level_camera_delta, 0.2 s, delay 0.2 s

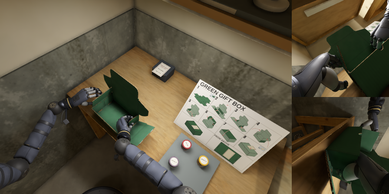R -57 832 382, 54 60 59, -77 8 63, 0, tips 14 39 124, 22 53 126, 5 51 124, -12 47 121, -28 50 109. L -249 779 509, 70 60 38, -56 80 -23, 56, tips 15 -11 124, 21 -82 125, 4 -82 125, -13 -83 122, -27 -85 109. Base. Camera 1714, 3 83 56, 100 -3 0

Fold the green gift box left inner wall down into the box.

R506509502501500498500t501527488i498481491m500496498r501496498l500501500 L517503491515513514499t500501500i500499500m500500500r500501500l500500500 B500500500
